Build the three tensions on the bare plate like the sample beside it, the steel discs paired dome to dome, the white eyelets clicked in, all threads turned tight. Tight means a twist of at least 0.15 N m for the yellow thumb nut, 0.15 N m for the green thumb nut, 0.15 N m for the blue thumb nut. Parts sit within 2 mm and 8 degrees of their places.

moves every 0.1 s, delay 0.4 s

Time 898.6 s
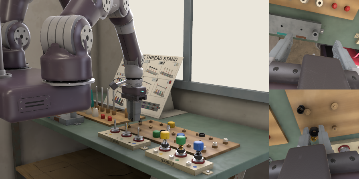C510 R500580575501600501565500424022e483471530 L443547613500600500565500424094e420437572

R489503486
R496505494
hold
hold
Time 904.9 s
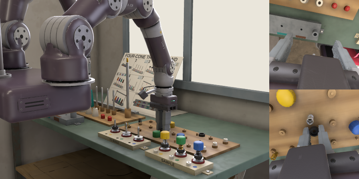C510 R528586557500600500564500423022e502474521 L443547612500600501565500424094e420437572

R456485482
R459487483
R464491485
R476498490
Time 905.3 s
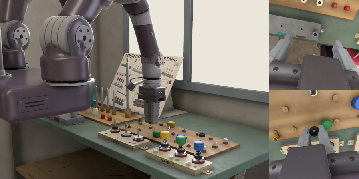C510 R515577552501600501564500423022e494462518 L443547612500600500565500424094e420437572

R488505494
R496505498
hold
hold
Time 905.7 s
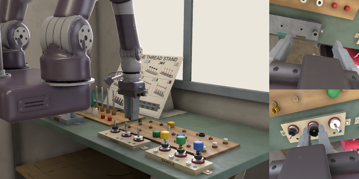C510 R499572547501600501564500423022e484453515 L443547612500600500565500424094e420437572

hold
hold
R500501499
R500504499
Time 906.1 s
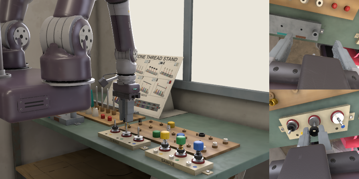C510 R495574545500600500564500423022e482454516 L443547613500600501565500424094e420437572

R500505498
R500504498
R500502499
hold
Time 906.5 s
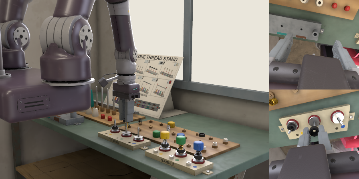C510 R494574545500600500564500423022e482454516 L443547612500600501565500424094e420437572

hold
R499506499
R500513499
R500517499
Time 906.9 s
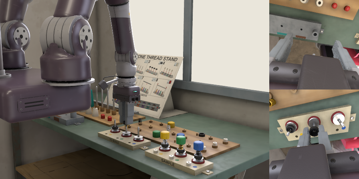C510 R495576545500600500564500423022e483456517 L443547612500600501565500424094e420437572

R500515499
R500510499
R500504499501500500513
hold
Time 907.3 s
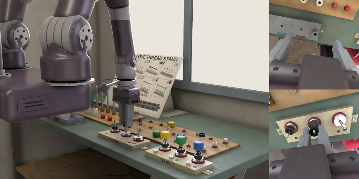C510 R494579545500600500564500423022e483458518 L443547612500600501565500424094e420437572

hold
hold
R500498499
R500493499
